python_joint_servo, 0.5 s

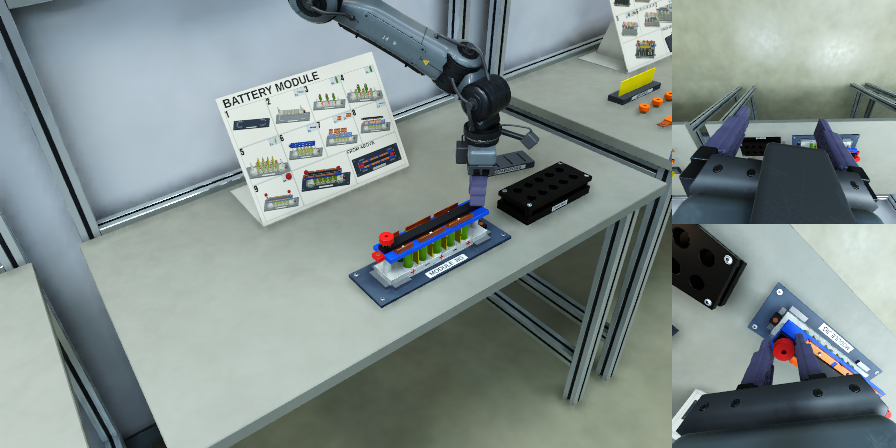R joints -57 37 -40 126 34 -59 140, -3 -198 108, 0 0 -100, 87 -49 0, 32. L joints 115 -8 -125 114 -46 8 -152, 318 -40 328, 0 0 -100, 0 -100 0, 94. Torso joints 690. Base. Camera 794 -750 747, -77 24 -59, 35 93 -8
right.servo_j([-0.986, 0.644, -0.706, 2.193, 0.594, -1.021, 2.437])
right.gripper.move(0.032)
left.servo_j([2.004, -0.142, -2.186, 1.990, -0.796, 0.148, -2.660])
left.gripper.move(0.094)
torso.move(0.690)
base.move(0.000, 0.000, 0.000)

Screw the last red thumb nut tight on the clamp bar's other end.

right.servo_j([-0.828, 0.789, -0.902, 2.188, 0.608, -1.054, 1.960])
right.gripper.move(0.034)
left.servo_j([2.003, -0.142, -2.187, 1.990, -0.796, 0.147, -2.659])
